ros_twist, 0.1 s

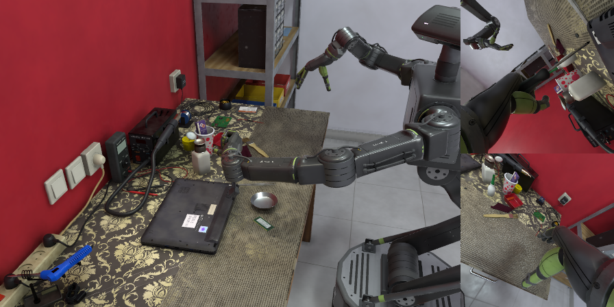R 439 -226 219, 0 0 -100, 100 0 0, 96, tips 15 -12 123, 21 106 124, 4 106 125, -13 107 122, -28 104 102. L 705 194 164, 87 -50 -7, 50 87 4, 0, tips 34 -44 120, 21 -42 64, 6 -40 64, -10 -37 60, -23 -37 54. Camera 285 1382 880, 26 -82 -52, -96 -29 -2

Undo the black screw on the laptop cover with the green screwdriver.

right_twist: {linear: {x: 0.000, y: 0.000, z: 0.000}, angular: {x: 0.00, y: 0.00, z: 0.00}}
right_gripper: {position: 0.096}
right_thumb: {thumb_x: 0.000, thumb_y: 0.000, thumb_z: 0.000}
right_index: {index_x: 0.000, index_y: 0.000, index_z: 0.000}
right_middle: {middle_x: 0.000, middle_y: 0.000, middle_z: 0.000}
right_ring: {ring_x: 0.000, ring_y: 0.000, ring_z: 0.000}
right_little: {little_x: 0.000, little_y: 0.000, little_z: 0.000}
left_twist: {linear: {x: 0.003, y: -0.002, z: -0.038}, angular: {x: 0.00, y: 0.00, z: 0.00}}
left_gripper: {position: 0.000}
left_thumb: {thumb_x: 0.000, thumb_y: 0.000, thumb_z: 0.000}
left_index: {index_x: -0.001, index_y: 0.000, index_z: -0.010}
left_middle: {middle_x: 0.000, middle_y: 0.000, middle_z: 0.000}
left_ring: {ring_x: 0.000, ring_y: 0.000, ring_z: -0.010}
left_little: {little_x: 0.000, little_y: -0.010, little_z: 0.009}
